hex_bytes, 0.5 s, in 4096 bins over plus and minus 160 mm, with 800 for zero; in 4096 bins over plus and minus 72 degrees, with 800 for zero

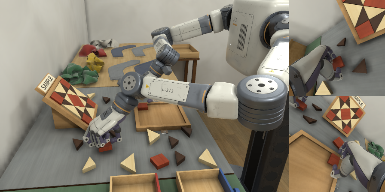R -13 447 869, 0 100 -1, -100 0 -10, 29, tips 16 16 107, 16 77 108, 6 44 72, -10 41 62, -22 40 57. L -127 458 603, 1 100 0, 95 -1 32, 22, tips 17 -21 107, 17 -72 108, 6 -44 70, -10 -40 62, -21 -40 56. Camera 475, 0 43 90, 100 0 0

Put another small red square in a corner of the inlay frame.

351A8372B8037EC6EEB258008008008008008008007F68118018028218067F8812AA1CD76948098028D5EC68008008008008008008007FF7C88027F67CE7F67F17D5
